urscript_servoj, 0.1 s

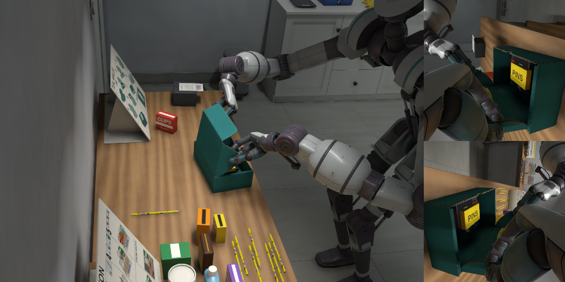R joints 62 42 -34 108 79 -56 -94, 767 -105 160, 77 25 -59, -35 93 -6, 0, tips 21 45 152, 29 63 153, 6 66 154. L joints 69 55 -49 115 73 -40 -76, 747 150 160, 80 -12 -59, 19 98 6, 0, tips 22 -45 152, 30 -63 153, 6 -67 153. Torso joints 452. Base. Camera 1209 1432 1147, -23 -79 -56, -97 24 7
servoj([1.0888, 0.7258, -0.6009, 1.8839, 1.3816, -0.9727, -1.6330]) # right
rq_move(255) # right
set_thumb([0.021, 0.045, 0.152]) # right
set_index([0.029, 0.063, 0.153]) # right
set_middle([0.006, 0.066, 0.154]) # right
servoj([1.1967, 0.9622, -0.8465, 2.0000, 1.2794, -0.7035, -1.3304]) # left
rq_move(255) # left
set_thumb([0.022, -0.045, 0.152]) # left
set_index([0.030, -0.063, 0.153]) # left
set_middle([0.006, -0.067, 0.153]) # left
set_torso([0.452])
set_base([0.000, 0.000, 0.0000])

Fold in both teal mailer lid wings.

servoj([1.0378, 0.7157, -0.5934, 1.9535, 1.1938, -0.8929, -1.4406]) # right
set_thumb([0.023, 0.058, 0.148]) # right
set_index([0.029, 0.056, 0.150]) # right
set_middle([0.006, 0.061, 0.151]) # right
servoj([1.1362, 0.9316, -0.8141, 2.0600, 0.9916, -0.6992, -1.0516]) # left
set_thumb([0.023, -0.059, 0.147]) # left
set_index([0.029, -0.054, 0.150]) # left
set_middle([0.006, -0.065, 0.152]) # left
set_base([0.000, 0.000, -0.0001])
